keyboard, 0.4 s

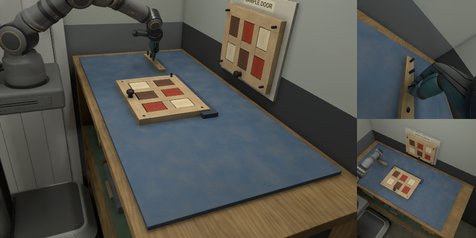R -85 438 1327, 0 100 0, 12 0 99, 0, tips 13 29 104, 14 46 105, 6 36 61. Base. Camera 482, 3 49 87, 100 -6 0

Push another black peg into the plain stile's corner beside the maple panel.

> r6 w1 thumb -1 2 -1 index 0 -2 -1 middle 0 0 -2
